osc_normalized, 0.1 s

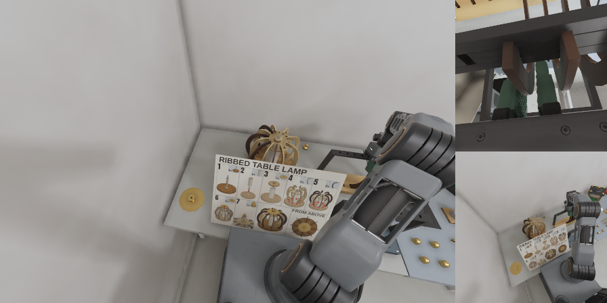R 451 -306 176, -35 1 -94, -2 -100 0, 14. Base. Camera 14 179 737, 61 10 -79, 17 -99 0

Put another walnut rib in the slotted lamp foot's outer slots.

[0.000, 0.000, 0.000, 0.000, 0.000, 0.000, 0.99, 0.000, 0.000, 0.000]
